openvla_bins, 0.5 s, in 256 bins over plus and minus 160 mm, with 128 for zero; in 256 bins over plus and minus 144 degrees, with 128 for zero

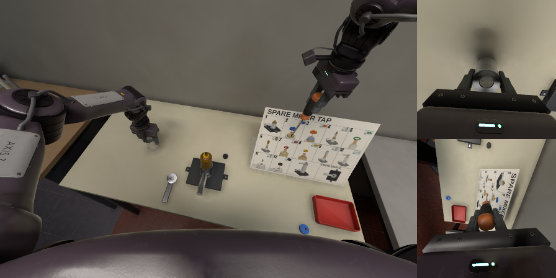R 321 -105 501, 0 57 82, -2 -82 57, 29. L -287 10 817, 0 57 82, 98 18 -12, 54. Base. Head 0 55. Camera 735, 0 -57 -82

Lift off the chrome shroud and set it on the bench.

128 128 128 128 128 128 0 128 128 128 128 128 128 152 128 128 128 128 128
